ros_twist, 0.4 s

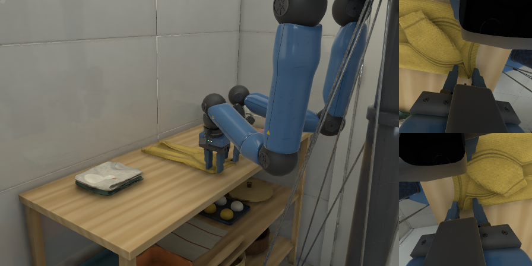R 391 -59 25, 3 13 -99, 100 0 3, 34. L 391 46 22, 3 -12 -99, -100 0 -3, 34. Base. Camera -241 1050 526, 54 -78 -31, -82 -58 2

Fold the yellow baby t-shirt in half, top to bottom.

right_twist: {linear: {x: 0.001, y: 0.000, z: -0.012}, angular: {x: 0.00, y: 0.00, z: 0.00}}
right_gripper: {position: 0.034}
left_twist: {linear: {x: 0.000, y: -0.002, z: -0.013}, angular: {x: 0.00, y: 0.00, z: 0.00}}
left_gripper: {position: 0.034}
cmd_vel: {linear: {x: 0.000, y: 0.000}, angular: {z: 0.000}}
